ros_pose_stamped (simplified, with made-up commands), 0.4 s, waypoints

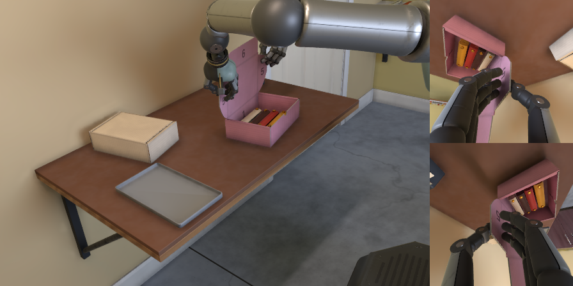R 660 -149 187, 24 47 -85, -89 45 0, 11, tips 0 -21 146, 23 6 147, 0 8 147, -23 6 148. L 664 148 185, 23 -47 -85, 89 45 -1, 7, tips 0 17 146, 23 -8 147, 0 -7 147, -23 -9 147. Base. Camera 16 1176 695, 49 -72 -49, -85 -52 -8
right_pose: {position: {x: 0.6595, y: -0.1494, z: 0.1870}, orientation: {x: -0.505, y: 0.819, z: 0.142, w: 0.233}}
right_gripper: {position: 0.0113}
right_thumb: {thumb_x: 0.0000, thumb_y: -0.0211, thumb_z: 0.1456}
right_index: {index_x: 0.0230, index_y: 0.0064, index_z: 0.1470}
right_middle: {middle_x: 0.0000, middle_y: 0.0079, middle_z: 0.1468}
right_ring: {ring_x: -0.0230, ring_y: 0.0060, ring_z: 0.1475}
left_pose: {position: {x: 0.6637, y: 0.1477, z: 0.1854}, orientation: {x: 0.503, y: 0.821, z: -0.146, w: 0.228}}
left_gripper: {position: 0.0069}
left_thumb: {thumb_x: 0.0000, thumb_y: 0.0174, thumb_z: 0.1458}
left_index: {index_x: 0.0230, index_y: -0.0076, index_z: 0.1469}
left_middle: {middle_x: 0.0000, middle_y: -0.0072, middle_z: 0.1468}
left_ring: {ring_x: -0.0230, ring_y: -0.0094, ring_z: 0.1474}
base: {forward: 0.0000, left: 0.0000, turn_left: 0.000}

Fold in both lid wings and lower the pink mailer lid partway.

right_pose: {position: {x: 0.6471, y: -0.1411, z: 0.1870}, orientation: {x: -0.379, y: 0.891, z: 0.094, w: 0.231}}
right_gripper: {position: 0.0000}
right_thumb: {thumb_x: 0.0000, thumb_y: 0.0095, thumb_z: 0.1297}
right_index: {index_x: 0.0230, index_y: -0.0080, index_z: 0.1387}
right_middle: {middle_x: 0.0000, middle_y: -0.0057, middle_z: 0.1395}
right_ring: {ring_x: -0.0230, ring_y: -0.0102, ring_z: 0.1390}
left_pose: {position: {x: 0.6521, y: 0.1385, z: 0.1851}, orientation: {x: 0.375, y: 0.895, z: -0.094, w: 0.223}}
left_gripper: {position: 0.0000}
left_thumb: {thumb_x: 0.0000, thumb_y: -0.0121, thumb_z: 0.1296}
left_index: {index_x: 0.0230, index_y: 0.0056, index_z: 0.1399}
left_middle: {middle_x: 0.0000, middle_y: 0.0060, middle_z: 0.1399}
left_ring: {ring_x: -0.0230, ring_y: 0.0057, ring_z: 0.1397}
base: {forward: 0.0001, left: 0.0004, turn_left: 0.000}
